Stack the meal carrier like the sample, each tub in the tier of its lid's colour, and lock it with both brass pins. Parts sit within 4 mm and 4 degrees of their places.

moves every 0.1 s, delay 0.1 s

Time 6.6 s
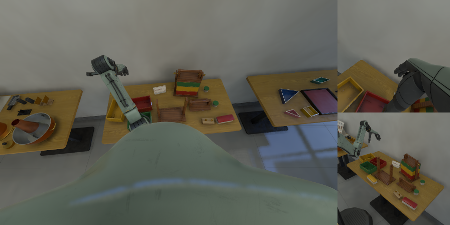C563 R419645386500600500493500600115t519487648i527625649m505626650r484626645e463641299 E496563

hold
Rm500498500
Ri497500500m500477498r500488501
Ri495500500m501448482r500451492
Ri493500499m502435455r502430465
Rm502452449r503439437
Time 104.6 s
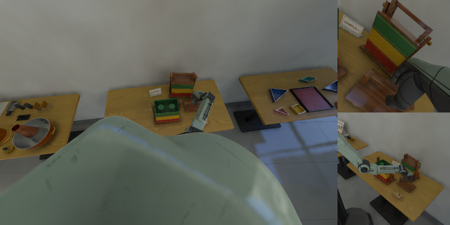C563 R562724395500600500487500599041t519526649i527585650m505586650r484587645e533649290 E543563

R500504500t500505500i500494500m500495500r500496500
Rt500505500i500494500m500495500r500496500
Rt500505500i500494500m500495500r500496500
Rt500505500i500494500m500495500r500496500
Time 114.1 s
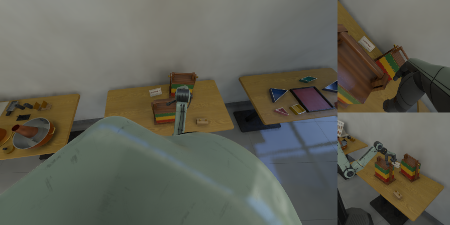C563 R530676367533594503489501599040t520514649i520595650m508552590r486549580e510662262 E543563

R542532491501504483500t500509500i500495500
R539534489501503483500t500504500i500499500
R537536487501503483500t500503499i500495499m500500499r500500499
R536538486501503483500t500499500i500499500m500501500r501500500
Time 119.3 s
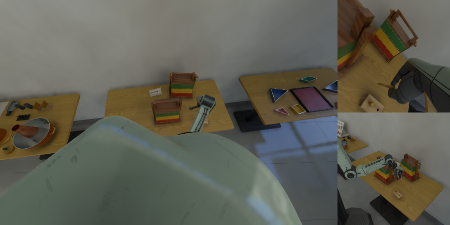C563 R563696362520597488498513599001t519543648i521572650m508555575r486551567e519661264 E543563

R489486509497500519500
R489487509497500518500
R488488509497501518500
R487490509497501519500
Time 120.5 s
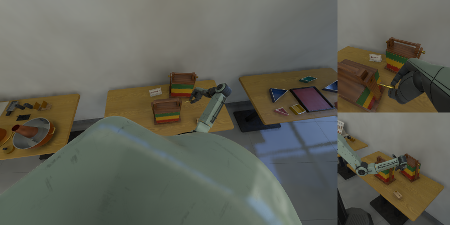C563 R545685372453585478487518597001t519543648i521572650m508555575r486551567e535651284 E543563

hold
hold
R497500499500501501500
R494500499500503502500
R492500499500503502500
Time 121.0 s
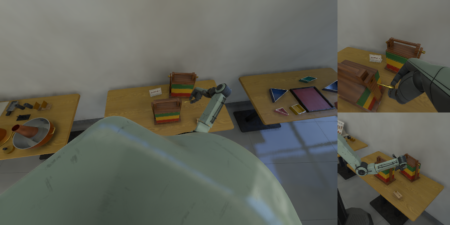C563 R544685372452585479487517598001t519543648i521572650m508555575r486551567e535651284 E543563

R491500498
R490500498500501501500
R489500499
R489500499
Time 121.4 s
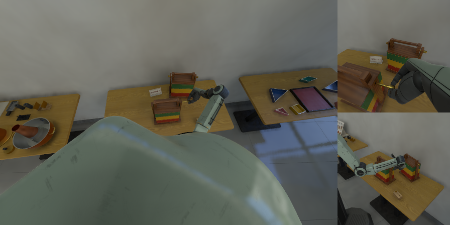C563 R540685371449584480490517598001t519543648i521572650m508555575r486551567e532653282 E543563

R488499498
R485500498
R483500498
R484500498
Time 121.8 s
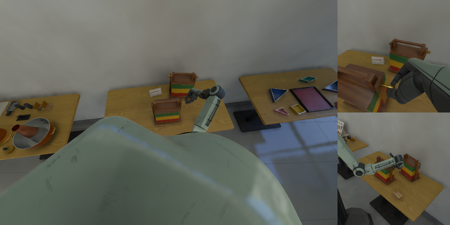C563 R535685370449584480490517598001t519543648i521572650m508555575r486551567e529654280 E543563

R487499498
R493500499
hold
hold
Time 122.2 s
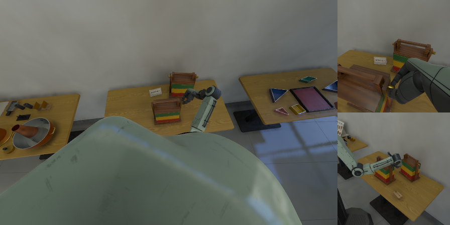C563 R529685370449584480490517598001t519543648i521572650m508555575r486551567e527656278 E543563

hold
Rt502508498i501492498
Rt501500500i500499500
Rt500499500i500501500
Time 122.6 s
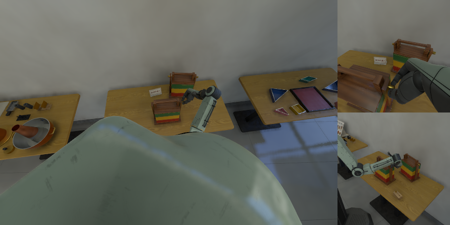C563 R529685370449584480490517598001t519543648i521573650m508555575r486551567e527656278 E543563

R501500500
Rt500500499i500501500
Rt500499500
Rt500495500i499505500m500500501r500500501
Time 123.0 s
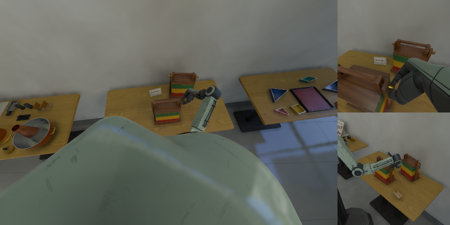C563 R530685370449584480490517598004t519541649i521574650m508555575r486551567e527656278 E543563

R501500500t500491500i499508499m500500502r500498506
R506500501i499506500m500499505r501497508
R511499500t500496500i500502500m500499507r501497508
R514499497t500499500i500498500m500499505r500499506
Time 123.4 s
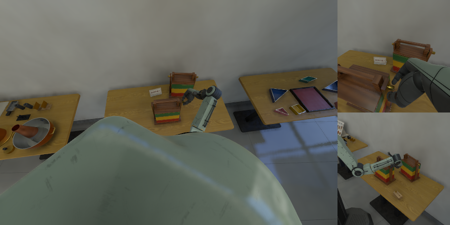C563 R530685370449584480490517598013t519535648i520580650m508554577r486550571e528655278 E543563

R514500493i500498500m500497506r500500504
R509499489m500499505r500500503
R503499488m500499505
R501500492r500500501
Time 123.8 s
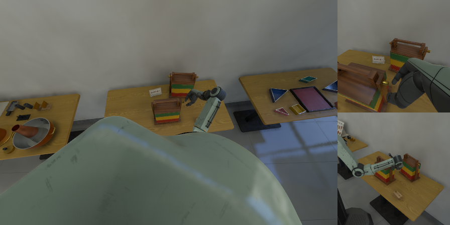C563 R536685367449584480490517598014t519533648i520580650m508551585r487548579e529655277 E543563

R500500498m499500503
Rm499501502
hold
hold
